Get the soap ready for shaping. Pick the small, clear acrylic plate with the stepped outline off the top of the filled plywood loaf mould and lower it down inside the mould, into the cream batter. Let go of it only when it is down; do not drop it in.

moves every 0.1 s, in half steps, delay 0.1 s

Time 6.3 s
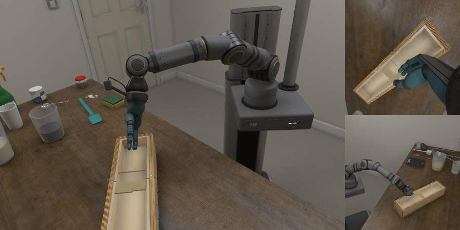C532 R462606386499531405490594531022t513522605i518556606m504556605e540567452

R496518498499520486500
R498508498
hold
hold
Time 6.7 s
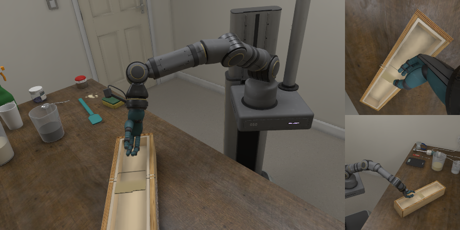C532 R460610385487531406505595530022t513522605i518556606m504556605e540568451

hold
R500514500
R500530498
R500548496500502500500
R501552490
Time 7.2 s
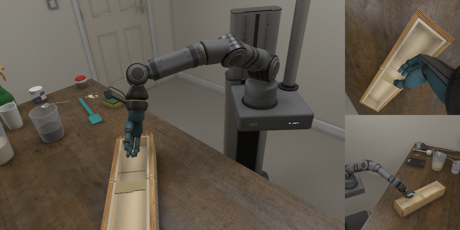C532 R460612385487531406504595530022t513522605i518556606m504556605e540569451

R501552480500504500500
R502546468
R504534460
R504520458
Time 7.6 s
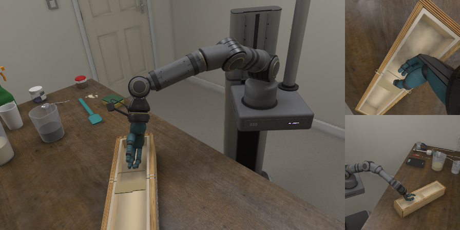C532 R460622381486531406505595530022t513522605i518556606m504556605e539573449

R504508464
R503502472
R503500484
hold
